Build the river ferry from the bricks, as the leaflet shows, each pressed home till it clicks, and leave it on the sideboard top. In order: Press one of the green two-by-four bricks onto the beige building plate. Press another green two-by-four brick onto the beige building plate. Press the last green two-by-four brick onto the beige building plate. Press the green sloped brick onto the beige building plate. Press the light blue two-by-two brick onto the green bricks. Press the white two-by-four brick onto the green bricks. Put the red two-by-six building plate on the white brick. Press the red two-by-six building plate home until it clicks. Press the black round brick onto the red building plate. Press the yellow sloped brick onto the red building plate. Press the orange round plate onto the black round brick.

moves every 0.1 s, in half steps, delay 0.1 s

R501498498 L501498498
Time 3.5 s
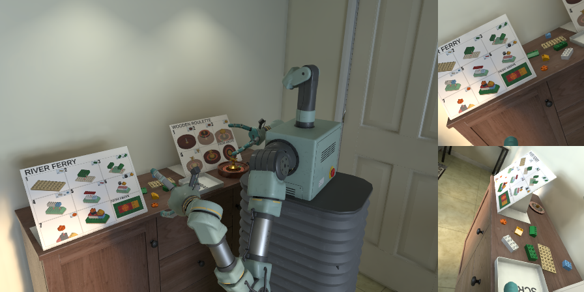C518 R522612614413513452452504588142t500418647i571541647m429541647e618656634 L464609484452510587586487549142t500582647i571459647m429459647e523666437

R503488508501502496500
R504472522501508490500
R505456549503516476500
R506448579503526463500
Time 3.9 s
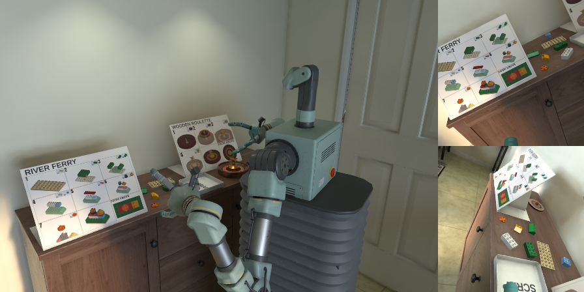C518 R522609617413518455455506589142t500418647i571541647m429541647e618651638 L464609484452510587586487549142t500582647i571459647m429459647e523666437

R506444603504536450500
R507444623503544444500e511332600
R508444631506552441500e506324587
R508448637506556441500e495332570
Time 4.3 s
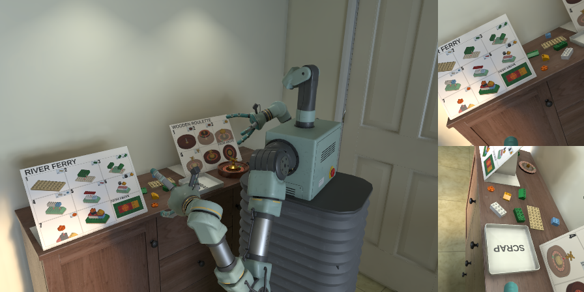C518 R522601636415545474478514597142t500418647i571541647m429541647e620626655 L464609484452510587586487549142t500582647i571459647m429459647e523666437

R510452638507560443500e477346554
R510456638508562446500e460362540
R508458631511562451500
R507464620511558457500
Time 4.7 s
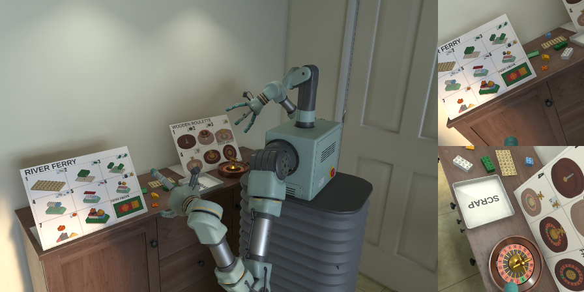C518 R524595660429571503516511598142t500418647i571541647m429541647e615602663 L464609484452510587586487549142t500582647i571459647m429459647e523665437

R506472600512550465500
R506482579510538474500
R504490551507526482500
R503494527
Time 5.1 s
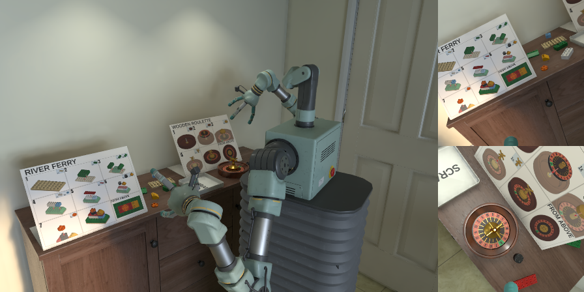C518 R525593675446581522540502592142t500418647i571541647m429541647e610591664 L464609484452510587586487549142t500582647i571459647m429459647e523665437

hold
hold
hold
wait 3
R501496496
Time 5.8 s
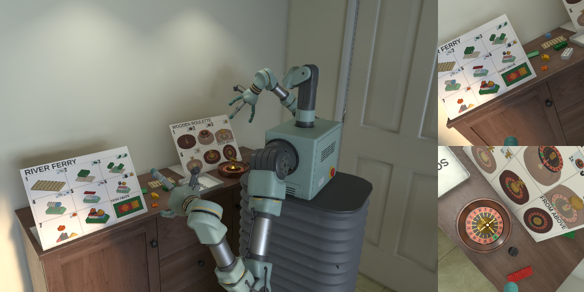C518 R525592676448582524542500591142t500418647i571541647m429541647e609590664 L464609484452510587586487549142t500582647i571459647m429459647e523665437

hold
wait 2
L492478509498500499500
L479458524493498496500
L455438551485496493500
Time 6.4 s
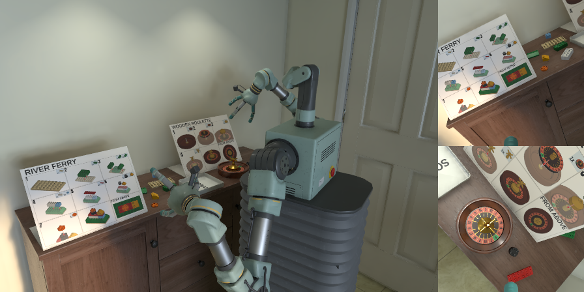C518 R525592676448582524542500591142t500418647i571541647m429541647e609590664 L462607485452511587586487549142t500582647i571459647m429459647e520663435

L433430577479496490500e353402449
L415428598475494486500e332368449
L404430607473492485500e332342455
L408440603473492485500e360326457
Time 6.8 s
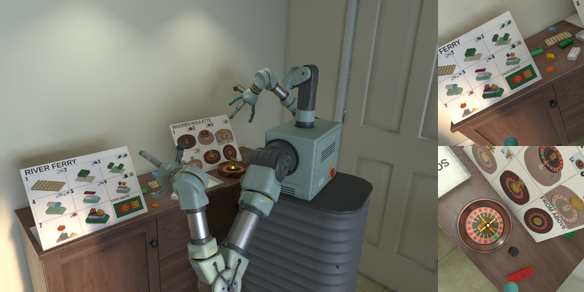C518 R525592676448582524542500591142t500418647i571541647m429541647e609590664 L450596499451526584584487553142t500582647i571459647m429459647e495645427

L417448592476492487500e389324467
L429458582478492489500
L444468565481494491500
L454476550487496494500
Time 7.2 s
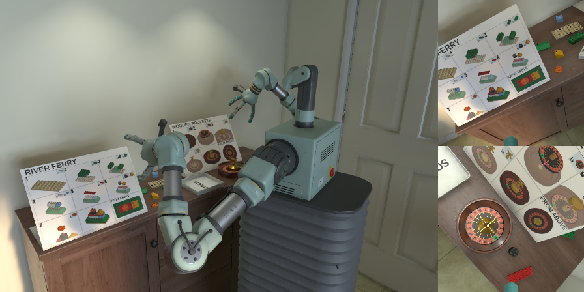C518 R525592676448582524542500591142t500418647i571541647m429541647e609590664 L437589514451540577581489558142t500582647i571459647m429459647e478617422

L463482539490496494500
L467484535491496495500
L467482532491496495500
L468484531493498496500e460462537
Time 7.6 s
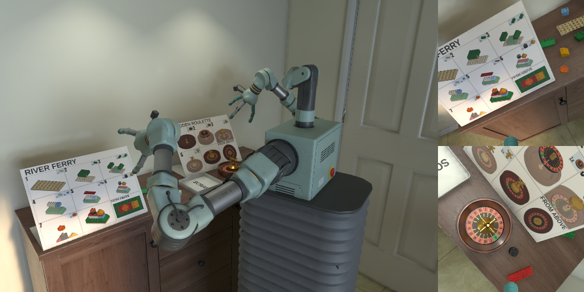C518 R525592676448582524542500591142t500418647i571541647m429541647e609590664 L431587520450546573579490560142t500582647i571459647m429459647e473601422

L464482535491498495500
L455480548488496492500
L446474562484496491500
L440470575479496490500
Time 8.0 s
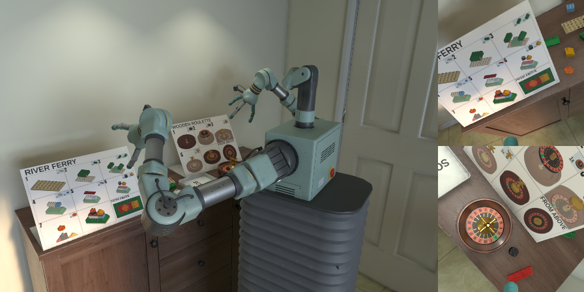C518 R525592676448582524542500591142t500418647i571541647m429541647e609590664 L423584527451553569578490562142t500582647i571459647m429459647e463599434

L426464592476494487500
L412458607472492486500
L402456616471492485500
L400458618469492487500
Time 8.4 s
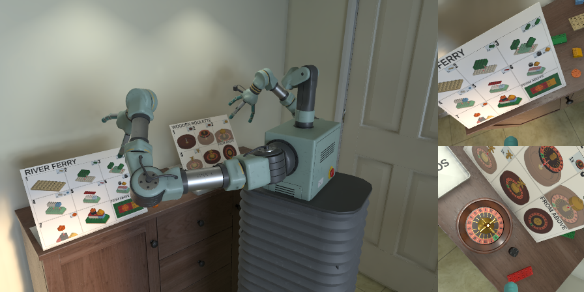C518 R525592676448582524542500591142t500418647i571541647m429541647e609590664 L409579543454566559575493566142t500582647i571459647m429459647e451588459

L406464609472492486500
L413470600474492488500
L424478585478492489500
L438486568482494493500
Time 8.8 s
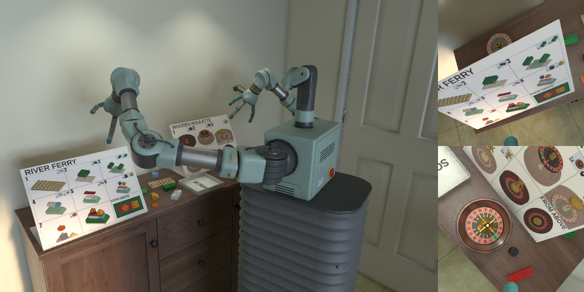C518 R525592676448582524542500591142t500418647i571541647m429541647e609590664 L394575560459578546572498569142t500582647i571459647m429459647e449571486

L456494547488496495500e521442601
L475498526
L489498509497498500500
hold
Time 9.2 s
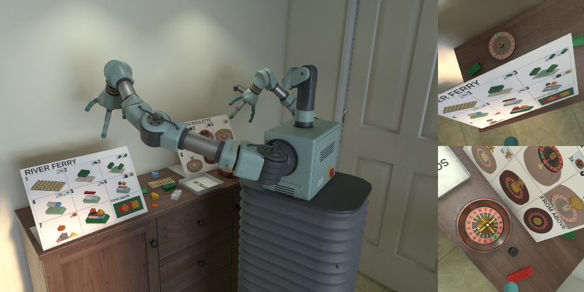C518 R525592676448582524542500591142t500418647i571541647m429541647e609590664 L389575567460582541571500570142t500582647i571459647m429459647e452564497

L501498496
L501500496
L504500495
L516498490496504502500
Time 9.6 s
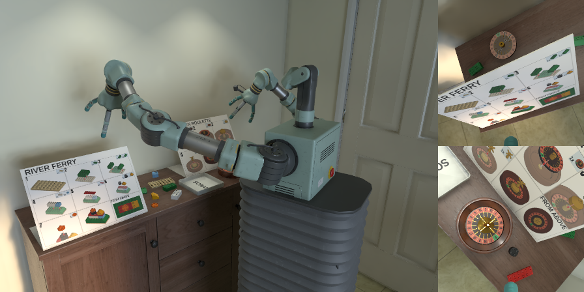C518 R525592676448582524542500591142t500418647i571541647m429541647e609590664 L389575567459582540571500571142t500582647i571459647m429459647e452564498

L534496482492508503500
L562500469485514508500
L586504459478518510500
L607512447473522513500
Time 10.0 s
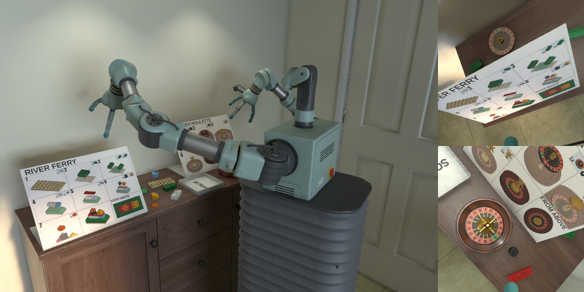C518 R525592676448582524542500591142t500418647i571541647m429541647e609590664 L396575563458583537575508566142t500582647i571459647m429459647e451564490

L618516444468526512500
L615522444470526511500
L604522450471524509500e504496450
L582524460476518506500
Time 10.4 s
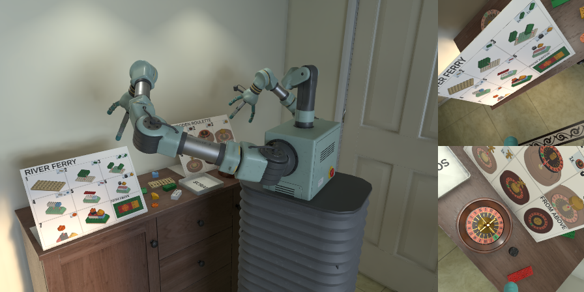C518 R525592676448582524542500591142t500418647i571541647m429541647e609590664 L415578554457585529582524552142t500582647i571459647m429459647e452563477

L562522472483514504500
L537516482490508502500
hold
hold
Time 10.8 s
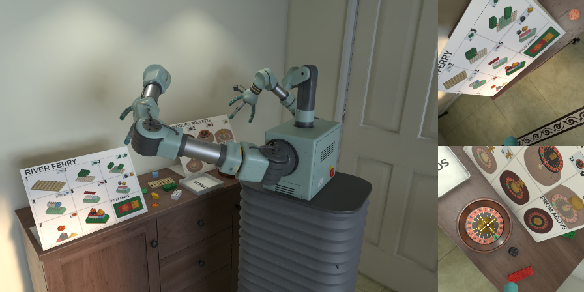C518 R525592676448582524542500591142t500418647i571541647m429541647e609590664 L422581551456586525584530545142t500582647i571459647m429459647e452563474

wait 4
L503498497
L504496495
hold
hold
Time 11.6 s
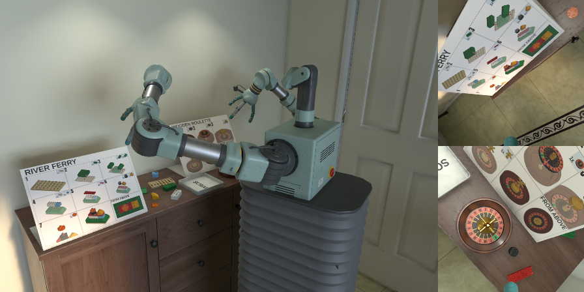C518 R525592676448582524542500591142t500418647i571541647m429541647e609590664 L423581551456586525584529545142t500582647i571459647m429459647e452563474

hold
hold
B500501499
B501506497
B503513494
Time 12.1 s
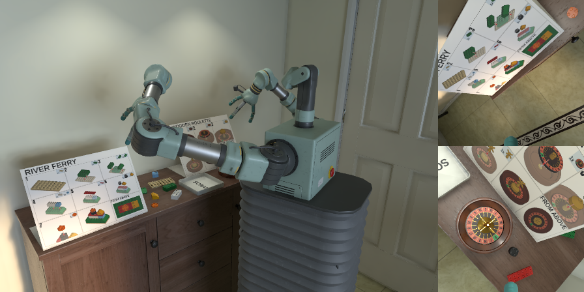C518 R525592676448582524543501591142t500418647i571541647m429541647e609590664 L423581551456586525584530545142t500582647i571459647m429459647e451563473

B505520490
B507527486
L495500493 B509534483
B510540480
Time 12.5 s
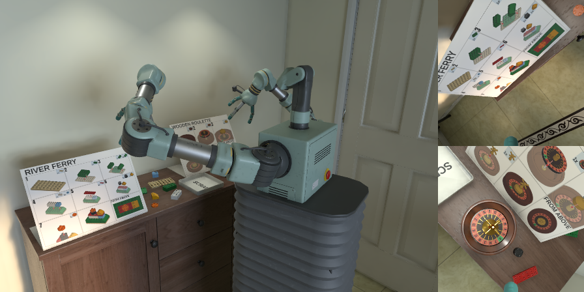C518 R522592670449582526546500589142t500418647i571541647m429541647e605590655 L415581549457586527586530542142t500582647i571459647m429459647e441563471

B511546477
B513551474
B515555472
B516559470
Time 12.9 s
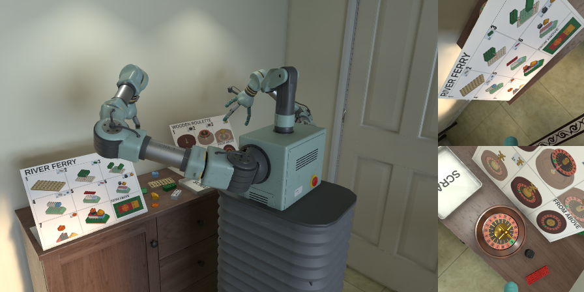C518 R517592660451582530553500585142t500418647i571541647m429541647e598590639 L401581547460586530589530535142t500582647i571459647m429459647e420563468

B516563468
B517567466
B518569465
B519570464
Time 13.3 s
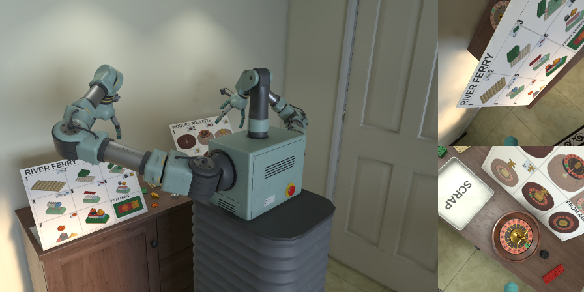C518 R508592647454582535561500579142t500418647i571541647m429541647e587590618 L381581547463586534592529526142t500582647i571459647m429459647e393563465

B519570464
B519571464
B519570465
B518569465
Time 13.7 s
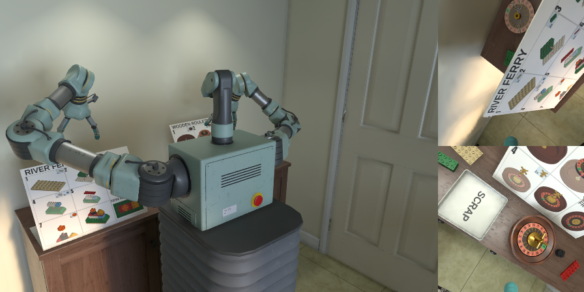C518 R497592635458582539569500572142t500418647i571541647m429541647e573590597 L360581548467587537594529516142t500582647i571459647m429459647e363563466

B517566466
B517563468
B516560470
B515556471
